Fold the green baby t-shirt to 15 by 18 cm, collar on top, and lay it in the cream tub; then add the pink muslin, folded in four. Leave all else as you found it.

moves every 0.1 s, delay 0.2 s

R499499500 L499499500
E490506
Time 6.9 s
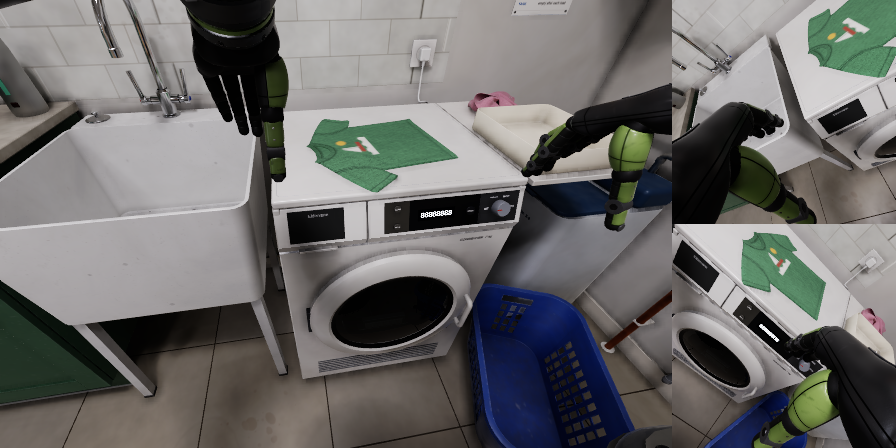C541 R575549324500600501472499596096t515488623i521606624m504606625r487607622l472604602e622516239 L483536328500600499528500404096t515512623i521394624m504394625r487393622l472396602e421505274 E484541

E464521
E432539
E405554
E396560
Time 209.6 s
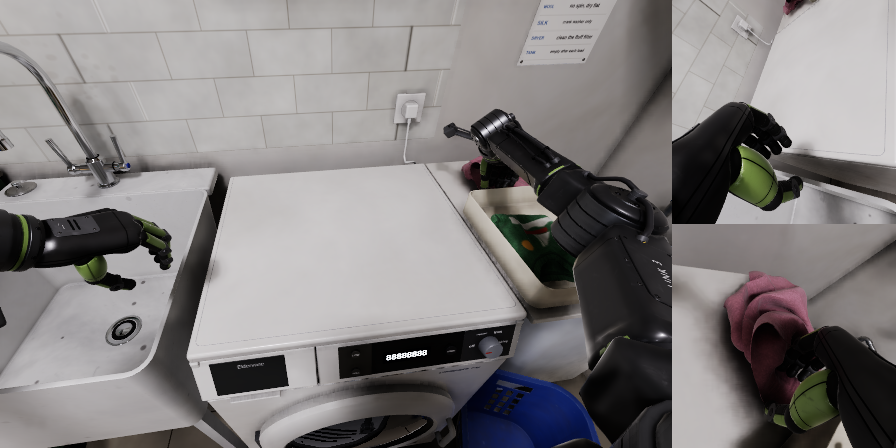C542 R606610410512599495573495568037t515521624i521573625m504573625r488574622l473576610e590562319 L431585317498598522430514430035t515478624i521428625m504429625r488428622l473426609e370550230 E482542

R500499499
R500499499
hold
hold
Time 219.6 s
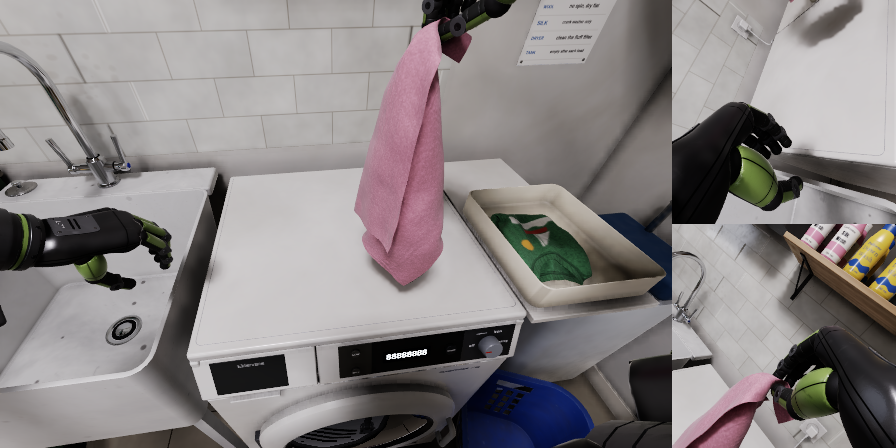C542 R529510337463582544447443563000t515541623i521556625m504557625r488553621l472555610e612540301 L431585318498598522430514430035t515478624i521428625m504429625r488428622l473426609e370550231 E482542

hold
hold
hold
hold
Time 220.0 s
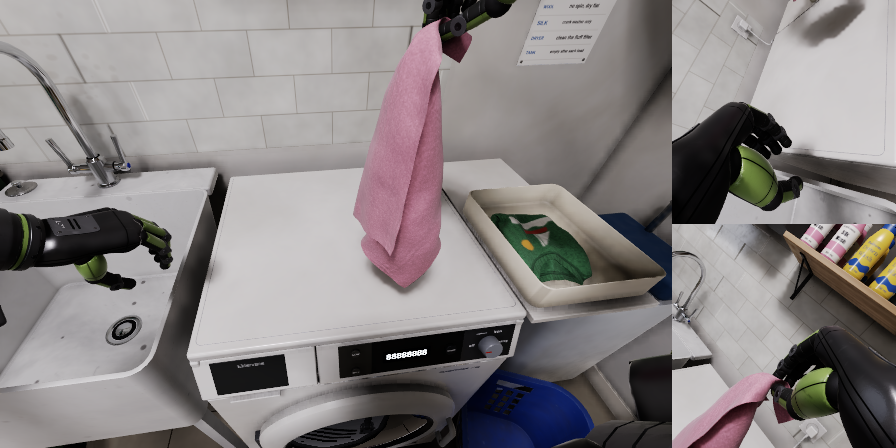C542 R530510338463582544447443563000t515541623i521556625m504557625r488553621l472555610e612540301 L431585318498598522430514430035t515478624i521428625m504429625r488428622l473426609e370550231 E482542

hold
hold
hold
hold
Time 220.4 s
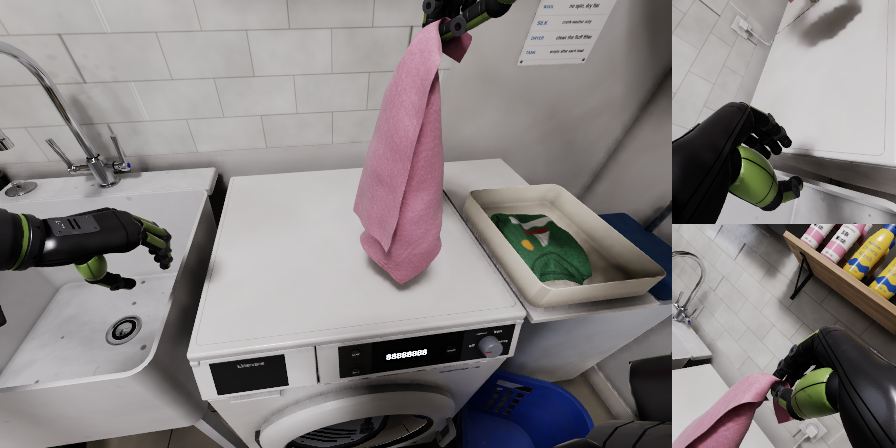C542 R530510338463582544447443563000t515541623i521556625m504557625r488553621l472555610e612540301 L431585318498598522430514430035t515478624i521428625m504429625r488428622l473426609e370550231 E482542

hold
hold
hold
hold
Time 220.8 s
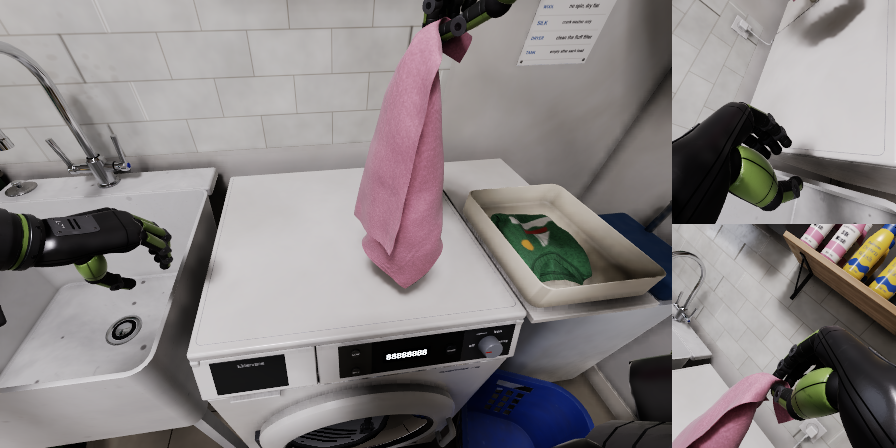C542 R530510338463582544447443563000t515541623i521556625m504557625r488553621l472555610e612540301 L431585318498598522430514430035t515478624i521428625m504429625r488428622l473426609e370550231 E482542

hold
hold
hold
hold
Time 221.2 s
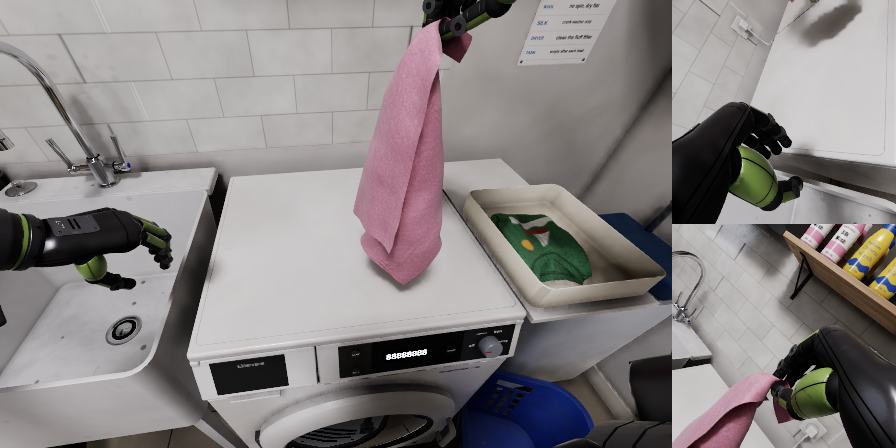C542 R530510338463582544447443563000t515541623i521556625m504557625r488553621l472555610e612540301 L431585318498598522430514430035t515478624i521428625m504429625r488428622l473426609e370550231 E482542

hold
hold
hold
hold
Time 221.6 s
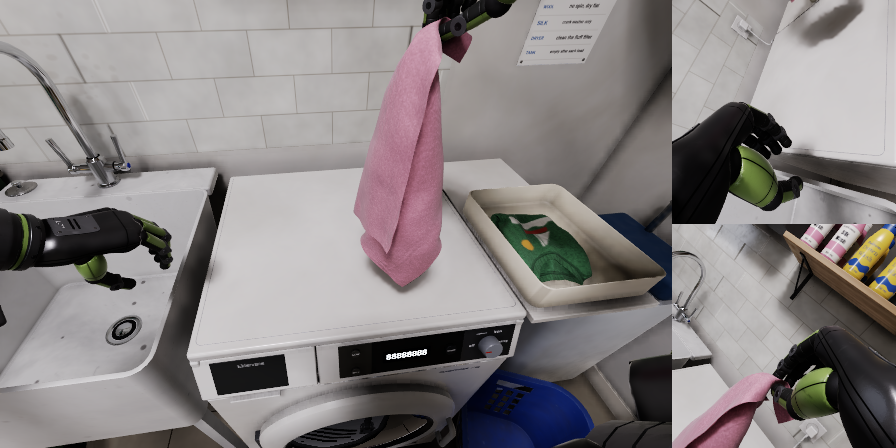C542 R530510338463582544447443563000t515541623i521556625m504557625r488553621l472555610e612540301 L431585318498598522430514430035t515478624i521428625m504429625r488428622l473426609e370550231 E482542

hold
hold
hold
hold
hold
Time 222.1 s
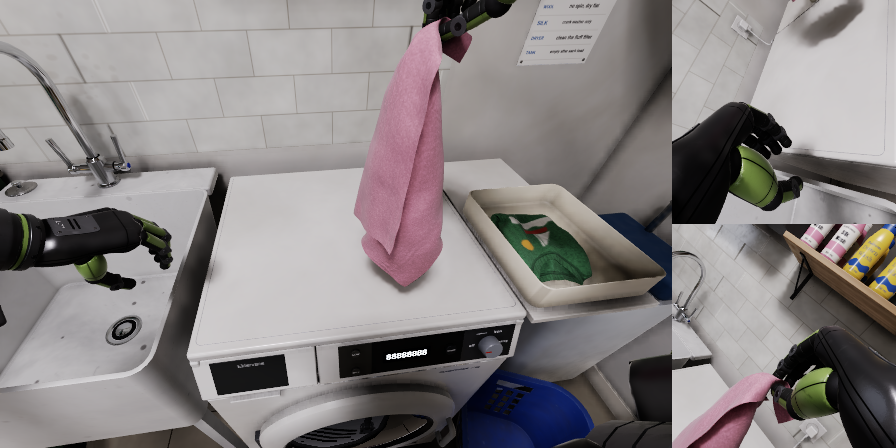C542 R530510338463582544447443563000t515541623i521556625m504557625r488553621l472555610e612540301 L431585318498598522430514430035t515478624i521428625m504429625r488428622l473426609e370550231 E482542

hold
L503498500500500497500m500499500r500499500l500499500
L507496501500499494500t500501500i500499500l500498500
L510495502500499492500m500499500r500499500
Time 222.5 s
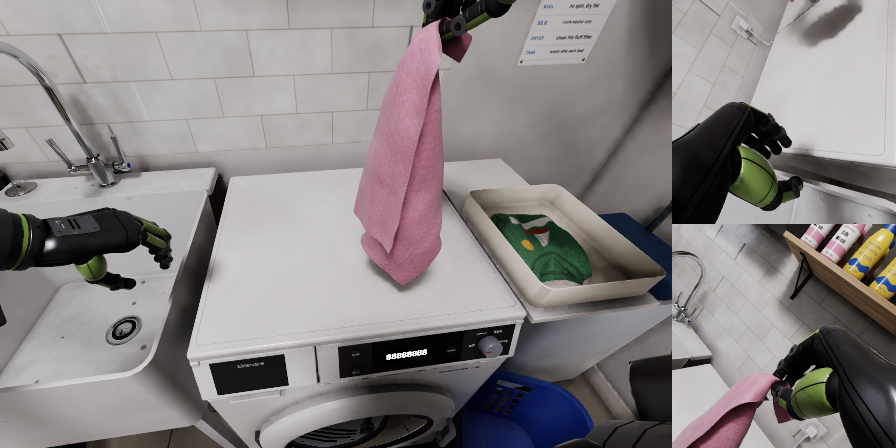C542 R530510338463582544447443563000t515541623i521556625m504557625r488553621l472555610e612540301 L431585318498598522430515430035t515478624i521428625m504429625r488428622l472426609e370550231 E482542

L512495502499499491500i500499500m500499500r500499500
L513495503499498490500m500499500r500499500
L515495503499498489500t501502500i500499500m500498500r500498500l500499500
L516494503499498487500m500499500r500499500
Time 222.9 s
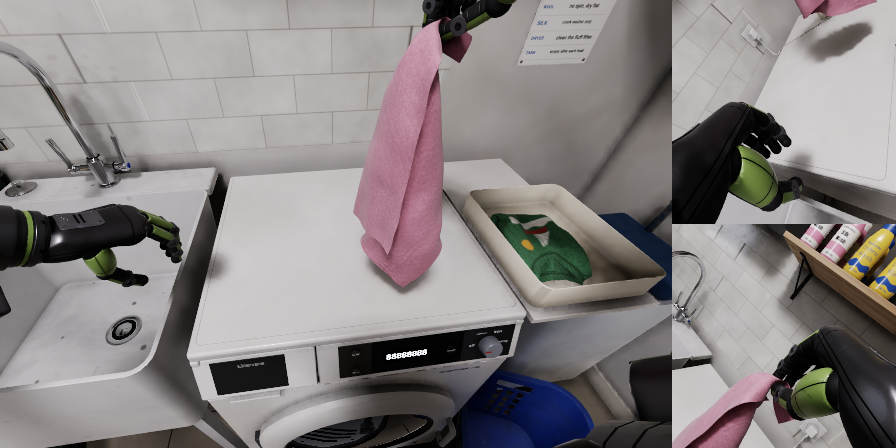C542 R530510338463582544447443563000t515541623i521556625m504557625r488553621l472555610e612540301 L436583319510597521433522429037t514479624i521427625m504427625r488427622l472424609e371551232 E482542

L517494504499498486500i500499500m500499500r500499500l500499500
L518493504500498486500l500499500
L518493504500498486500t500501500i500499500m500499500r500499500l500498500
L519493504499498485500i500499500l500499500
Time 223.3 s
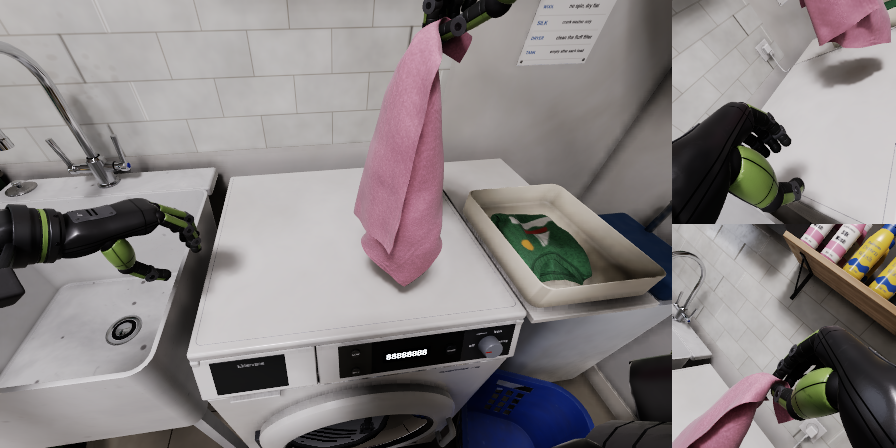C542 R530510338463582544447443563000t515541623i521556625m504557625r488553621l472555610e612540301 L445581321529594520441534426040t515481624i521426625m504426625r487425622l472424609e371553234 E482542

L520494504499498484500t500502500i500498500m500498500r500498500l500499500
L520494504499498484500l500499500
L520494504499498484500e503505508
L520493504499498484500i500499500l500499500
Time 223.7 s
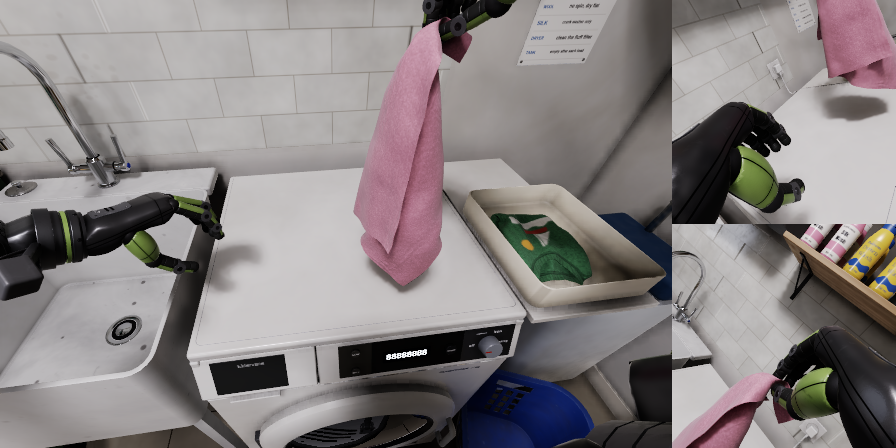C542 R530510338463582544447443563000t515541623i521556625m504557625r488553621l472555610e612540301 L454578323549585520453545424042t515482624i521424625m504424625r487424622l472422609e372556237 E482542

L520494504499498485500t500501500i500499500m500499500r500499500l500499500
L519495504499498485500l500499500
L519495504499498485500t500502500i500499500m500499500r500498500l500498500
L518494504499497486500r500499500
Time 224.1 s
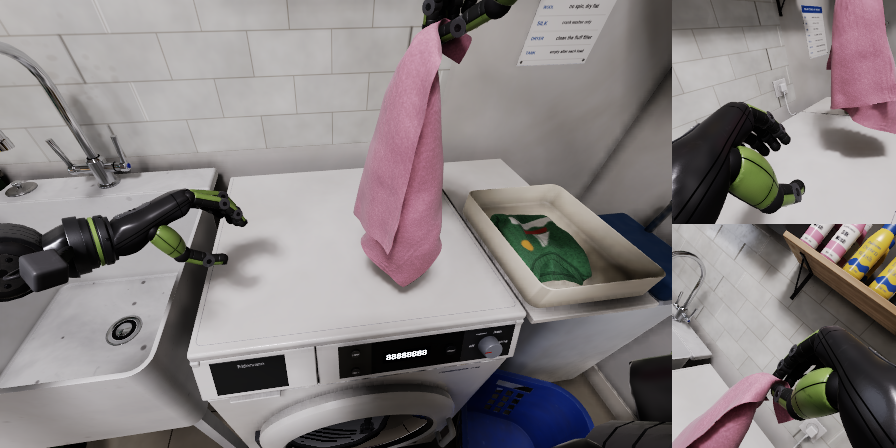C542 R530510338463582544447443563000t515541623i521556625m504557625r488553621l472555610e612540301 L464575326567572520467553422045t515483624i521423625m504423625r487423622l472421609e373559240 E482542

L517495503499498488500i500499500m500499500r500499500e504501511
R500499498 L515495502500499488500i500499500r500499500e505513509
L514496502500499489500t500501500i500498500m500498500l500499500e508528508
L513496502499498491500i500499500r500499500e509533506
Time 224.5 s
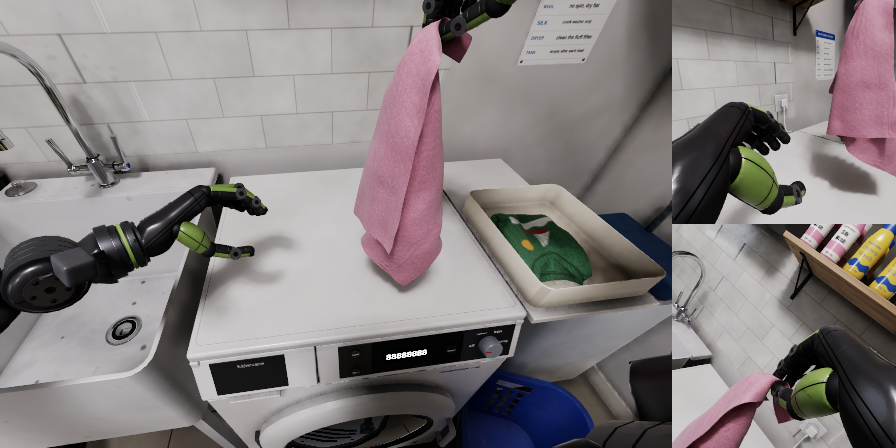C542 R530510338463582544447443563000t515541623i521556625m504557625r488553621l472555610e612540301 L472572328579557521481557420047t515484624i521422625m504422625r487422622l472419609e375561245 E482542

L510497502499498492500t500502500i500499500r500499500l500499500e510534504
L507497501500499493500i500499500r500499500e510528503
L505498501500499494500e508521502
L503498500
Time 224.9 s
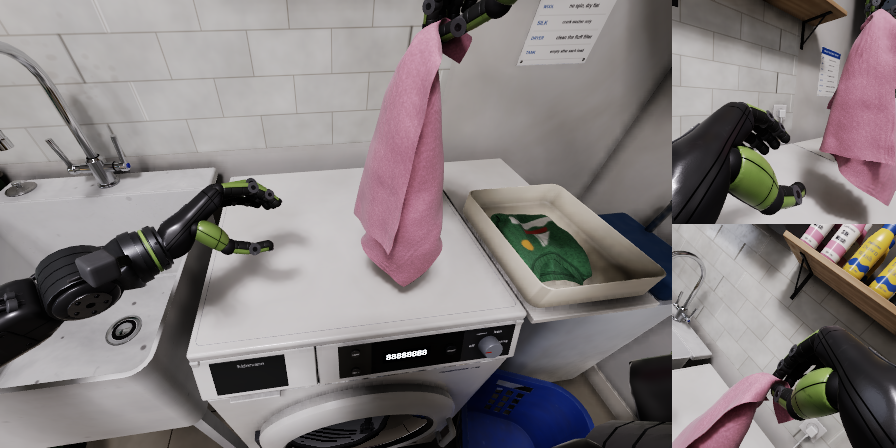C542 R530510338463582544447443563000t515541623i521556625m504557625r488553621l472555610e612540301 L478571329586546523491558419050t515486624i521421625m504420625r487420622l472418609e379574248 E482542

hold
hold
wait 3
L498499498
hold
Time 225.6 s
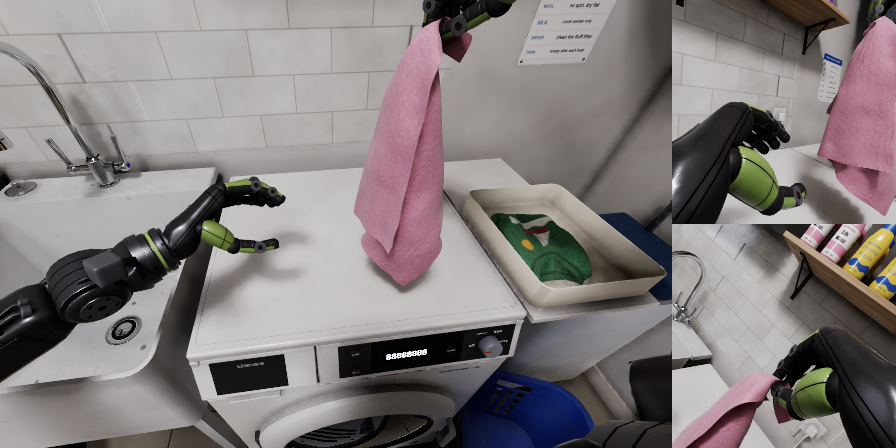C542 R530510338463582544447443563000t515541623i521556625m504557625r488553621l472555610e611540301 L479570329588542523493558419051t515486624i521420625m504420625r487420622l472418609e381579248 E482542

hold
hold
R497499500500502500500 L499499498499498499500t500499500
R495499501500504500500 L498499498498496497500
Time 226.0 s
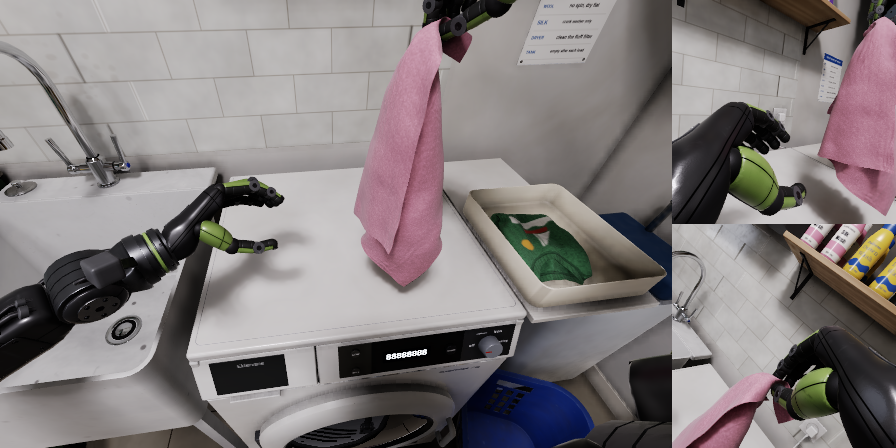C542 R530510338463582544447443563000t515541623i521556625m504557625r488553621l472555610e611540301 L479570329588542523494558419051t515486624i521420625m504420625r487420622l472418609e381579248 E482542

R493499501500505500500 L496499498497494496500
R492499502500506500500 L495499498497493495500t500499500r500501500
R491499503501507500500 L495499498497492495500i500501500m500501500
R490498503501508500500 L495499498496491494500
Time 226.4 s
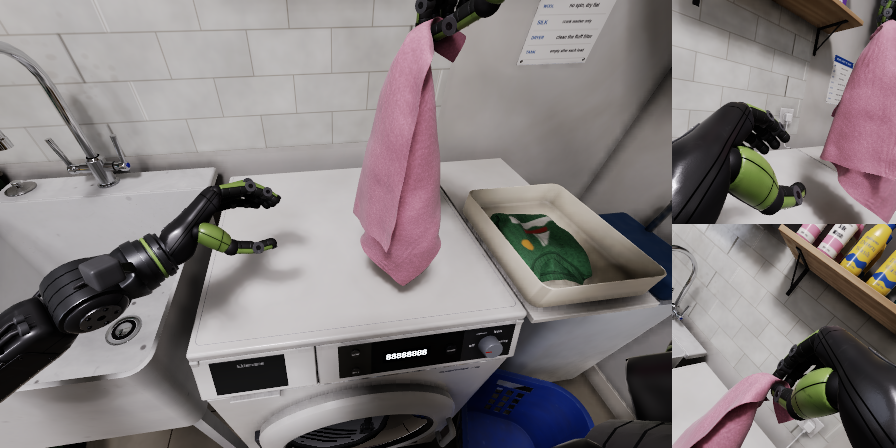C542 R528510339466582545451443566000t515541623i521556625m504557625r488553621l472555610e610539303 L478570329588539528502555417050t515486624i521420625m504420625r487420622l472418609e383587246 E482542

R489499504500509500500e489489508 L495499498495491494500
R489499505500509500500 L495499498495490494500t500499500l500501500
R488498505501509500500 L494498498495489493500i500501500
R488498505501510500500 L494499498495489492500
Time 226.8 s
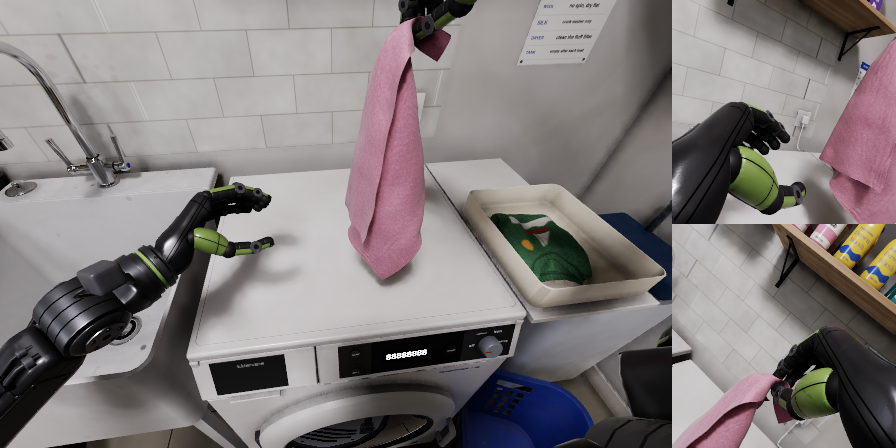C542 R524510341472582550460443572000t515541623i521556625m504557625r488553621l472555610e605535307 L475570329586534537518549415049t515485624i521421625m504421625r487421622l472418609e390600242 E482542

R488499505500510500500 L494499497495489492500
R487499505500510500500 L494499497495488493500t500499500r500501500l501501500
R487499505501511500500 L494498498495488493500m500501500
R487498506501511499500 L494498498494489492500
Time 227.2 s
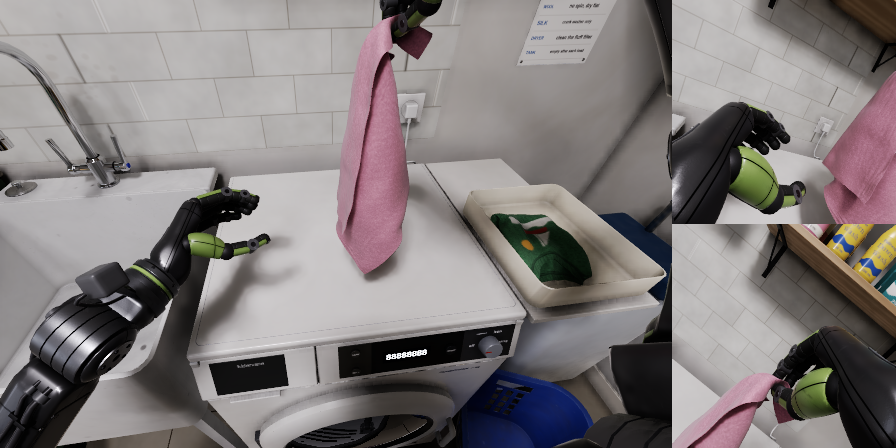C542 R519510345479582553471443577000t515541623i521556625m504557625r488553621l472555610e597530311 L473569329582528550538539416048t515484624i521422625m504421625r487421622l472419609e401612240 E482542

R486498506500511499500 L495498498494489492500
R486499506500511500500e480483503 L495498497495488493500r500501500
R487499506501511500500e484480499 L494499497495488493500t500495500i500503500m500501500
R488499505501510500500e485480497 L495498498495489493500t500500501i501500500m501500500
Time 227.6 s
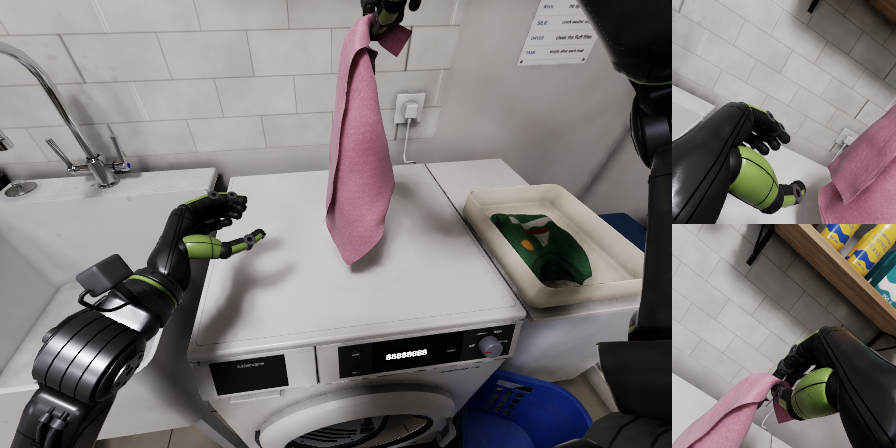C542 R513510348489582556484443580000t515541623i521556625m504557625r488553621l472555610e587524315 L470569329575523561556526421047t515484624i521422625m504422625r487422622l473420609e412619240 E482542

R488499505500509500500e484481496 L496498498495490493500t500496500i500503500m500502500
R488499506500509500500e483482496 L496499498495491494500t500501500i500501500m500501500r500501500l500501500e512502509
R489498505500509500500e483484497 L496498498496491495500t500501500e501496510
R489498505500509500500e483486498 L496498498497492495500i500499500e498495510
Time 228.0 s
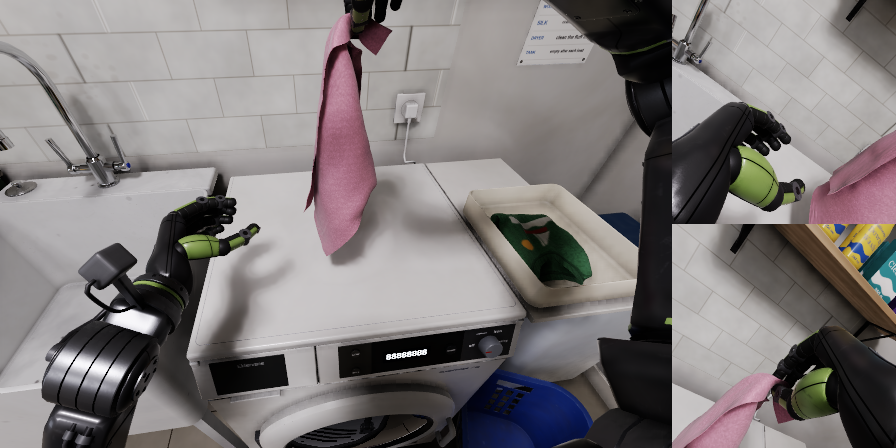C542 R508510351498582557497443582000t515541623i521556625m504557625r488553621l472555610e580516314 L467568329566521572571513431042t515481624i521424625m504423625r487422622l473420609e424624242 E482542

R490499504501508500500e484488498 L497499498497493495500e500496510
R491499503501507500500e485489497 L497499499497494496500i500500501m500501500l500501500
R493499502500506500500e487490497 L498498499497496497500i500501500e501496508
R494498502500505500500e489491497 L499498499498497498500i500501500e497495508
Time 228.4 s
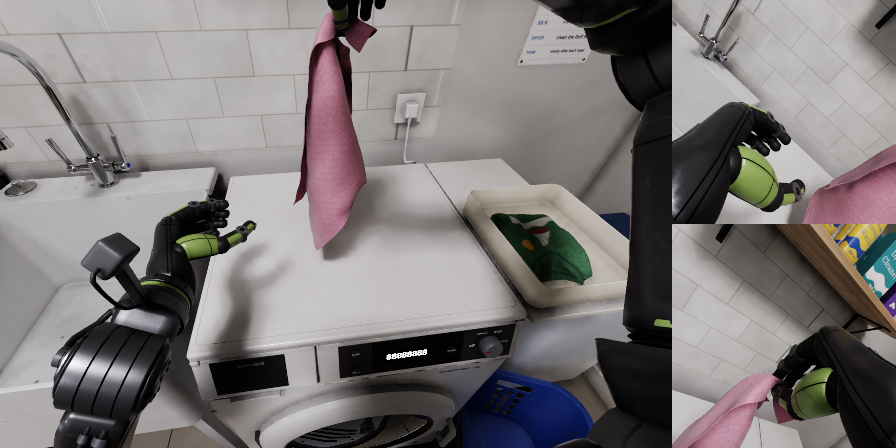C542 R504510354505582557507442581000t515541623i521556625m504557625r488553621l472555610e573509313 L465568329559520578579504439044t515482624i521424625m504424625r487423622l473421609e425622246 E482542

R495499502500504500500e491492496 L500499499499498499500
R496499501500503500500e493493496 L500499499
R498498500e496496498
hold
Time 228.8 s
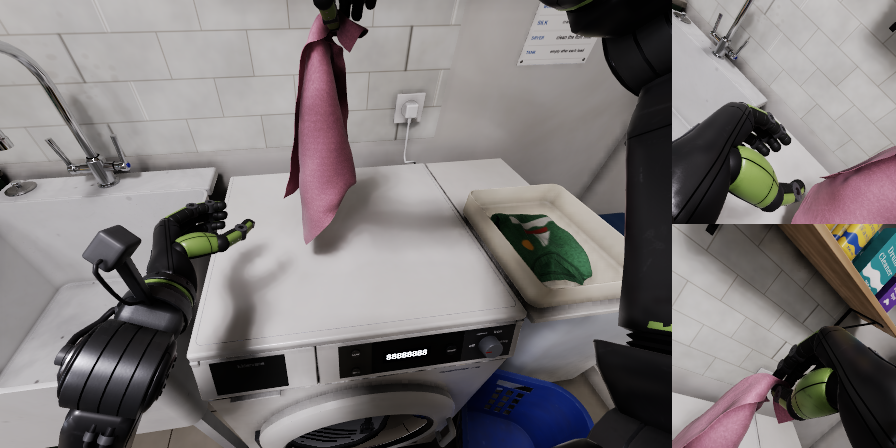C542 R501510356509582556513443581000t515541623i521556624m504557625r488553621l472555610e567505311 L465568329556521580582500443043t515482624i521425626m504425625r487423622l473422609e425621249 E482542

hold
hold
hold
hold
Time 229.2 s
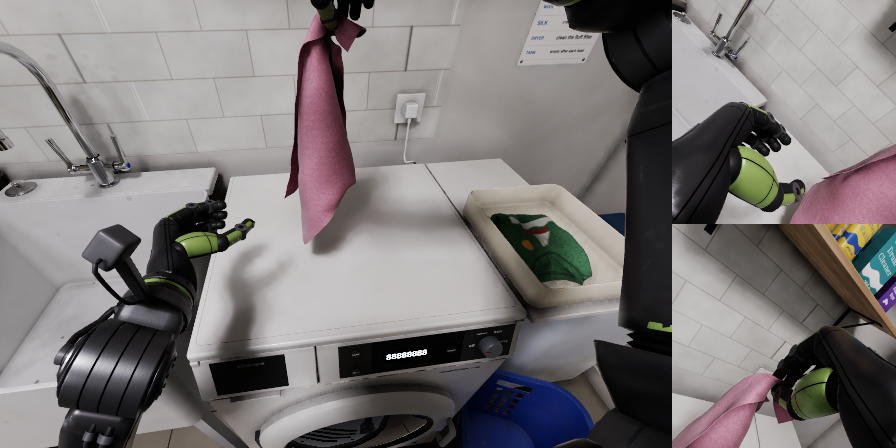C542 R501510356510582556514443581000t515541623i521556624m504557625r488553621l472555610e567504311 L465568329556521580582500442043t515482624i521425626m504425625r487423622l473422609e425621249 E482542

R500499498500501500500
hold
hold
hold
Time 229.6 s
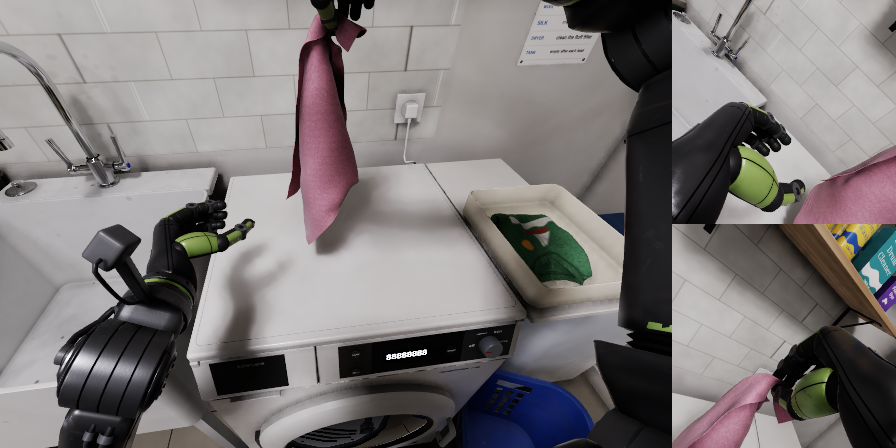C542 R501510356510582556514443581000t515541623i521556624m504557625r488553621l472555610e566504311 L465568329556521580582500442043t515482624i521425626m504425625r487423622l473422609e425621249 E482542

hold
hold
hold
hold
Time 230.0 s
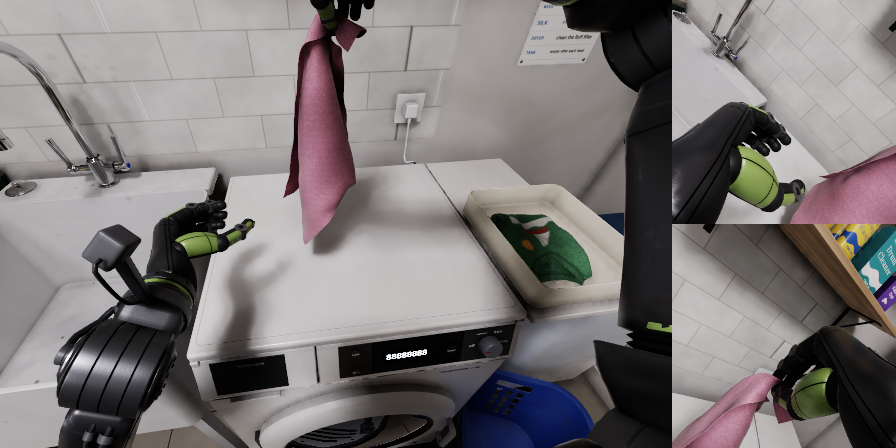C542 R501510356510582556514443581000t515541623i521556624m504557625r488553621l472555610e566504311 L465568329556521580582500442043t515482624i521425626m504425625r487423622l473422609e425621249 E482542

hold
R500499499
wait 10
Lt500499500i500501500m500501500r500502500
L502499501t500496500i500502500l500502500e497498503
L505500503t500492499i500505499m500502500r500503500l500503500e495495506
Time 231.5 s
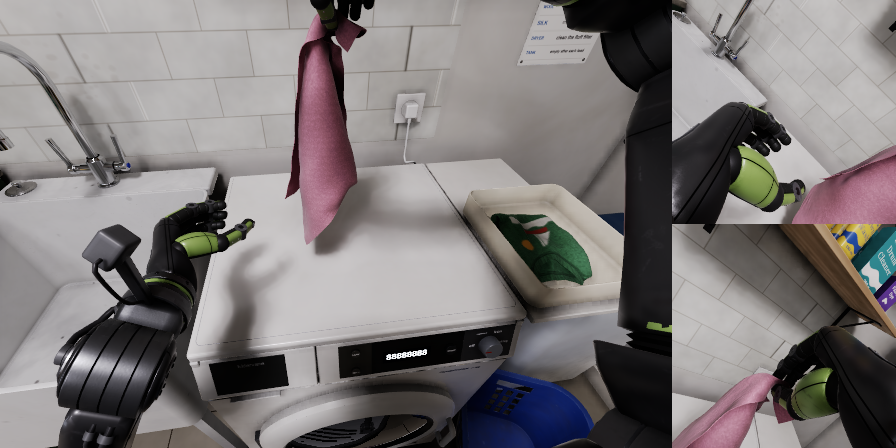C542 R501510356510582556514443581000t515541623i521556624m504557625r488553621l472555610e566504311 L465568329556521580582500442043t515482624i521425626m504425625r487423622l473422609e425621249 E482542

L507500504t500498500i500502500m500501500l500503500e496495507
L509500505t500495499i500504499m500503499r500503500l500503500e497494508
L509499507t500499500i500500501m500501500e498494509
L509500508t500495499i500502500m500501500r500503500l500503500e499494510
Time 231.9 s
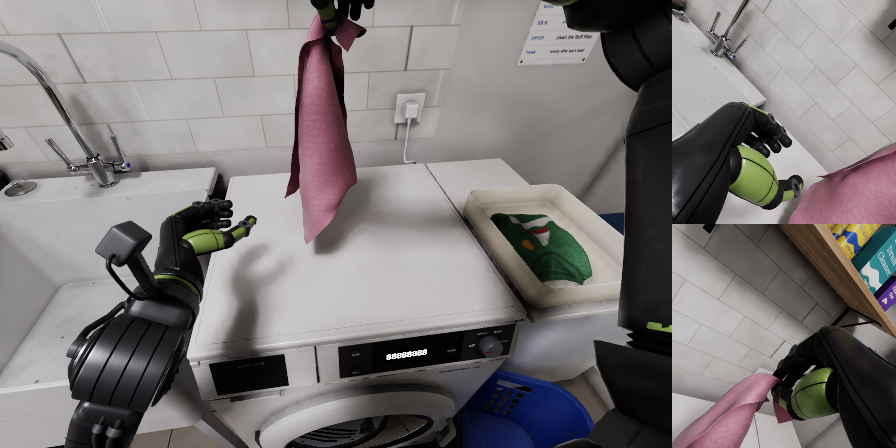C542 R501510356510582556514443581000t515541623i521556624m504557625r488553621l472555610e566504311 L467568330556521580582500442035t515477624i521428625m504426625r487426622l473424609e423620251 E482542

L510500508t500501500i500499500m500499500e499494510
L509500508t500496500i500503499m500502500r500503500l500503500e499494510
L509499508t500500501i500503500m500504500e499493510
L508499508r500502500e499493509
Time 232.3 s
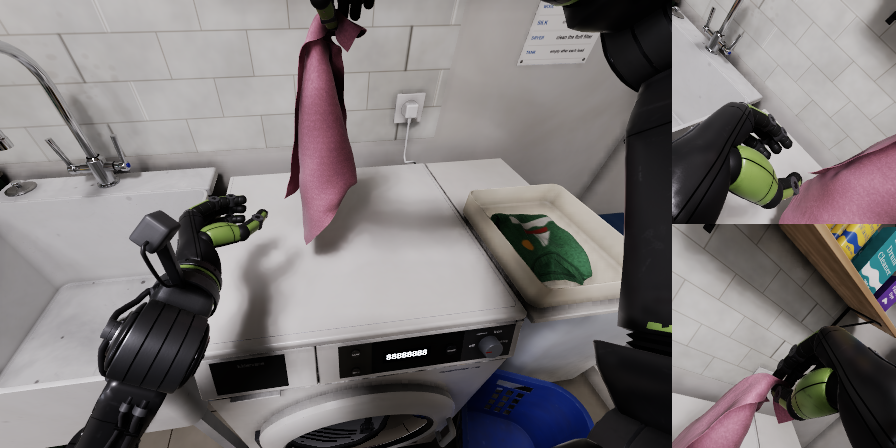C542 R501510356510582556514443581000t515541623i521556624m504557625r488553621l472555610e566504311 L471568334556521580582500443031t515474623i521430625m504427625r487429622l473428609e423617255 E482542

L507500509t500499500i500499500m500500501e499493509
L507500510t500492499i500503500m500501500e497492510
L507500511t500498500i500501500e495489511
L506500511t500494498i500504499m500503499e493488511
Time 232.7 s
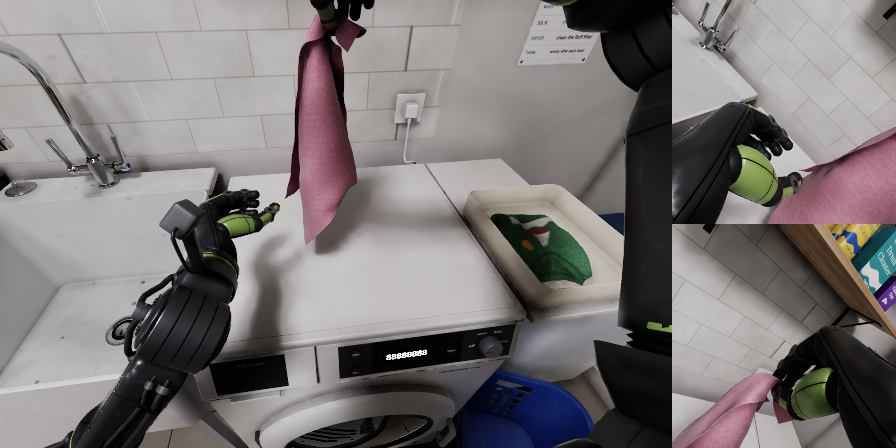C542 R501510356510582556514443581000t515541623i521556624m504557625r488553621l472555610e566504311 L474569338556521580582500443027t515474624i521432625m504431625r488432622l472429609e422614259 E482542

L505499510t500505500i500499500m500501500e497491509
L505500510t500505501e502495507
L504499508e504498505
L503499505e503499504
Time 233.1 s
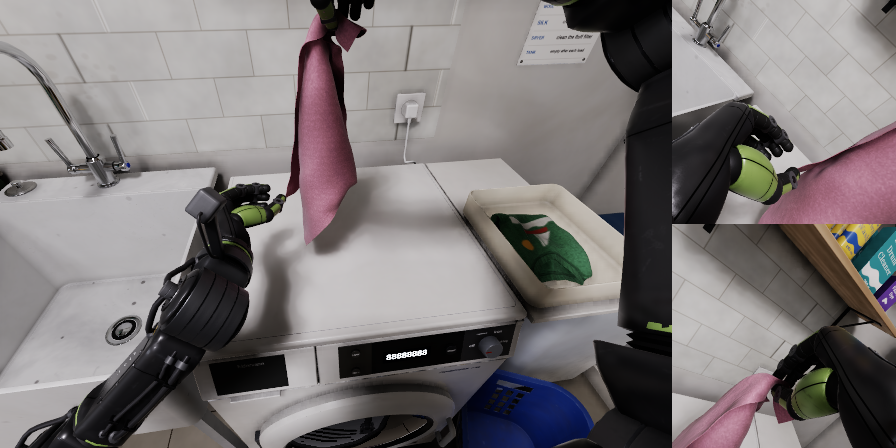C542 R501510356510582556514443581000t515541623i521556624m504557625r488553621l472555610e566504311 L477569344556521580582500443020t515469623i521435625m504433625r488432622l472429609e421610264 E482542

L501499502e501499502
L500499500
hold
hold
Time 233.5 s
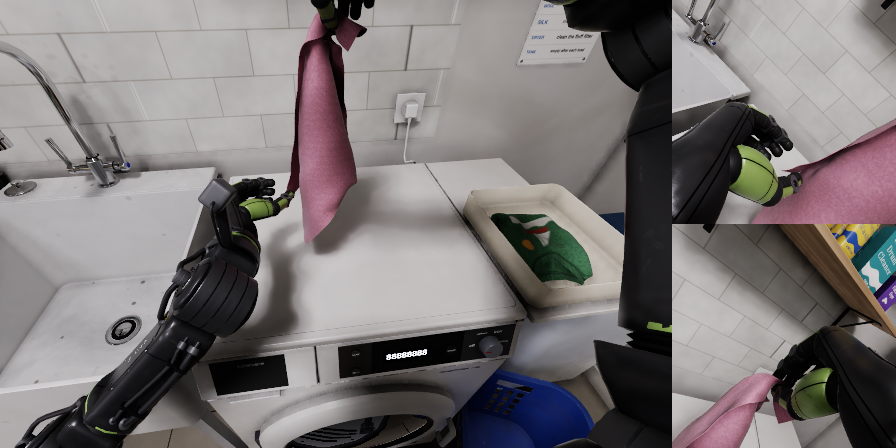C542 R501510356510582556514443581000t515541623i521556624m504557625r488553621l472555610e566504311 L479569347556521580582500442027t515474625i521433625m504432625r488432622l472429609e422609265 E482542

hold
hold
hold
hold
hold
hold
hold
hold
L500499499
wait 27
L500499501
L501499504
L501499506
L501499507
L501498508
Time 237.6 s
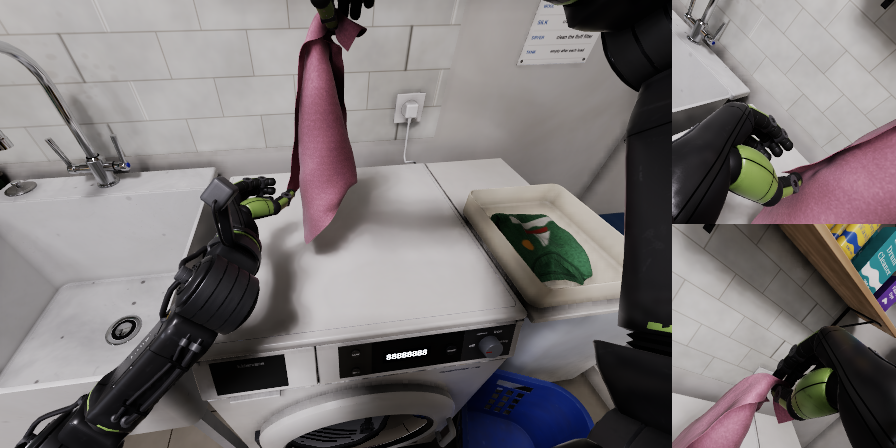C542 R501510356510582556514443581000t515541623i521556624m504557625r488553621l472555610e566504311 L479569348556521580582500442027t515474625i521433625m504432625r488432622l472429609e422608266 E482542

L501498508
L501499508
L500499507
L500499506
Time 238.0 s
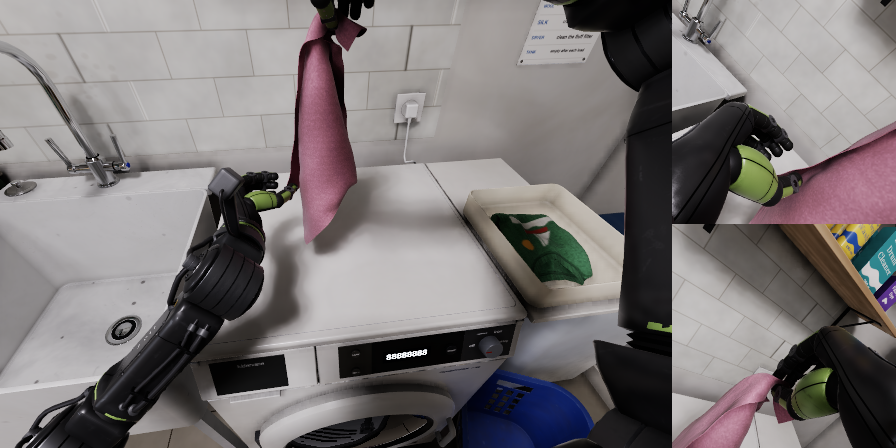C542 R501510356510582556514443581000t515541623i521556624m504557625r488553621l472555610e566504311 L479569352556521580582500442027t515474625i521433625m504432625r488432622l472429609e423608267 E482542

L500499504
hold
hold
L500499499
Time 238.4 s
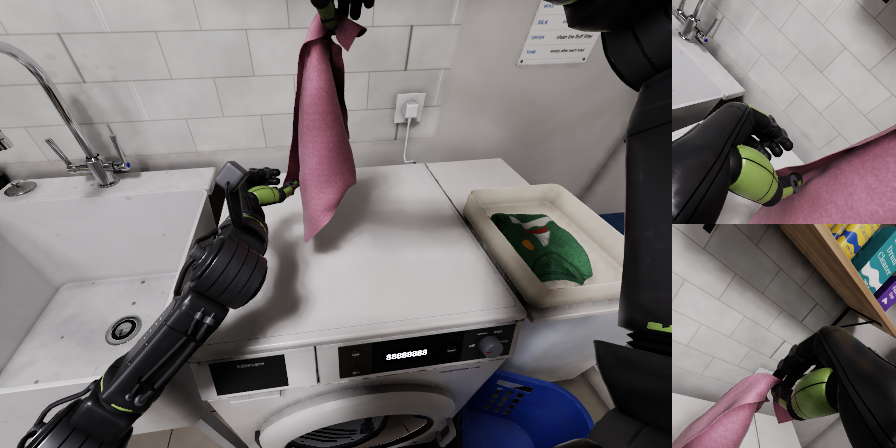C542 R501510356510582556514443581000t515541623i521556624m504557625r488553621l472555610e566504311 L480569355556521580582500442027t515474625i521433625m504432625r488432622l472429609e424607268 E482542

hold
Lt500499500r500503500l500504500
L501499498t500494499i500501500m500501500r500505500l500506500
Lt500496500i500504500m500504500r500504500l500504500
L502499498t500497500m500504500
Lt500497500i500501500m500501500r500502500l500502500e499498501
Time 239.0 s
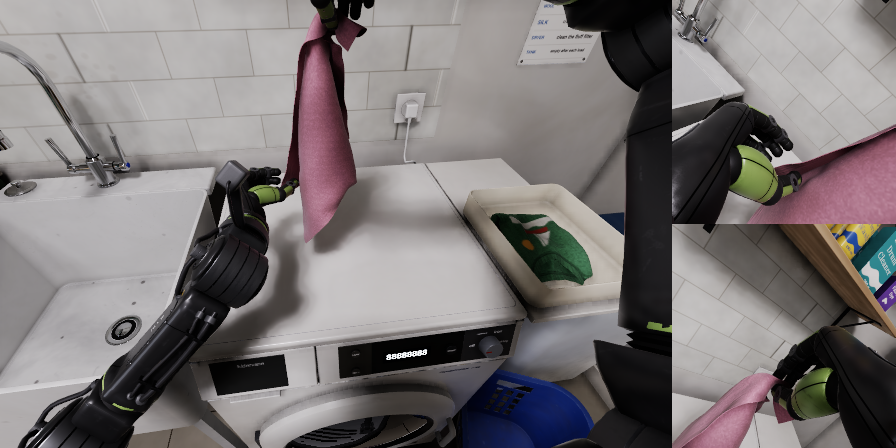C542 R501510356510582556514443581000t515541623i521556624m504557625r488553621l472555610e566504311 L480569355556521580582500442023t515471624i521433625m504433625r488436622l472434609e424607268 E482542

L501499499i500503500m500504500
L501499499t500497499i500501500m500501500r500504500l500504500
L502499498t500497500i500503500m500504500r500503500
Lt500499500i500501500m500501500r500504500l500503500
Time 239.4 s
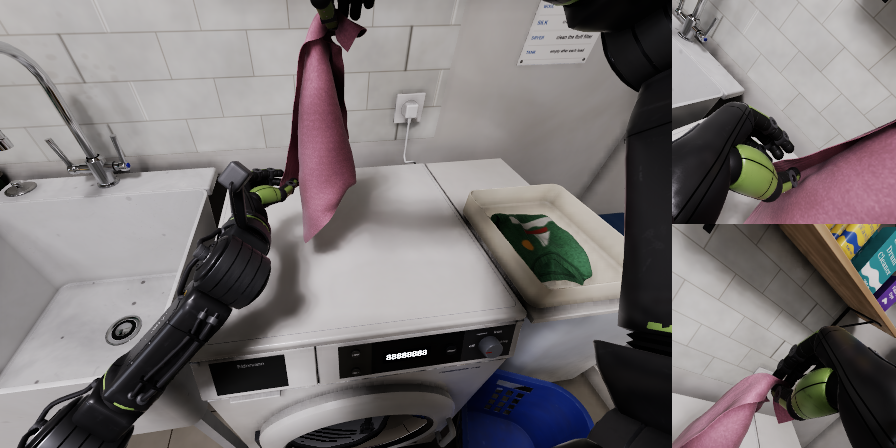C542 R501510356510582556514443581000t515541623i521556624m504557625r488553621l472555610e566504311 L481569355556521580582500443016t515468624i521437625m504437625r488438622l472436609e424607269 E482542

L502499498t500495499i500502500l500502500
Lt500497500i500504500m500505500r500505500l500506500
L501499498i500504500r500505500
L501499498t500498501i500504500m500505500r500506500l501506500
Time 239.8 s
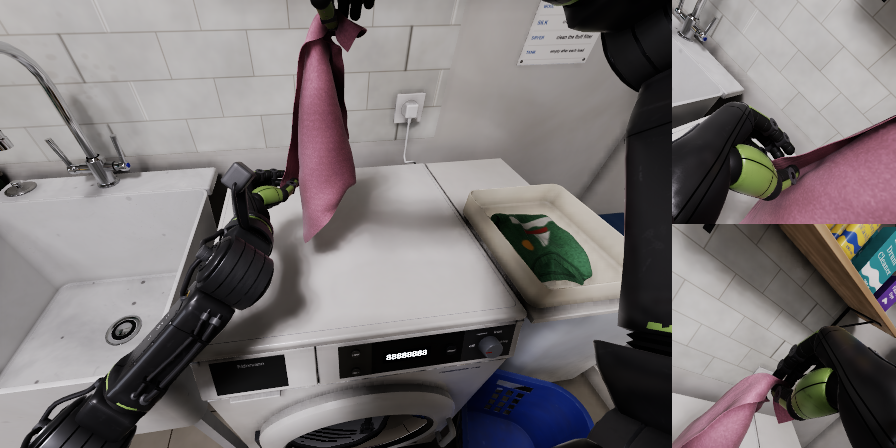C542 R501510356510582556514443581000t515541623i521556624m504557625r488553621l472555610e566504311 L482569355556521580582500442010t515464624i521439625m504439625r488442622l472440609e425607269 E482542

Lt500497500i500505500m500505500r500506500l501506500
Lt500496500m500505500r500506500l500506500
L500499499t500496500i500505500m500505500
Lt499496500i500505500m500505500
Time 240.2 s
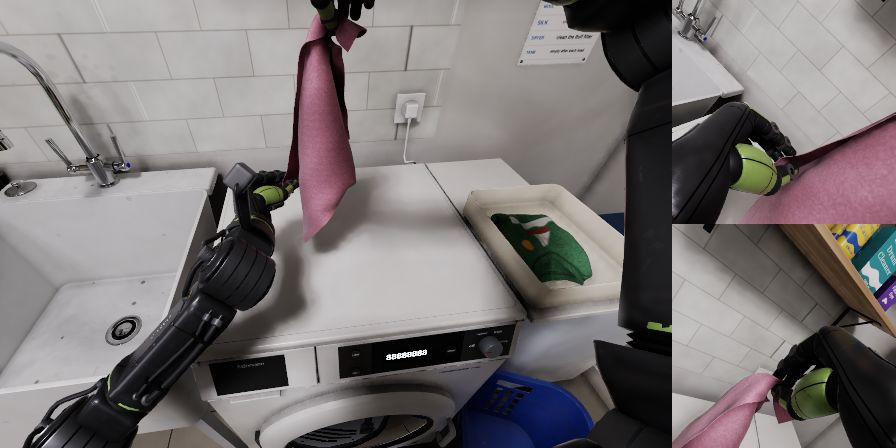C542 R501510356510582556514443581000t515541623i521556624m504557625r488553621l472555610e566504311 L482570354556521580582500442001t515461624i521445625m504446625r487450622l472448610e426607269 E482542

Lt499495500i500506499m500506500
Lt500493499i500507498
Lt500493498i499505498m500503498
Lt501487495i499508497m501504497
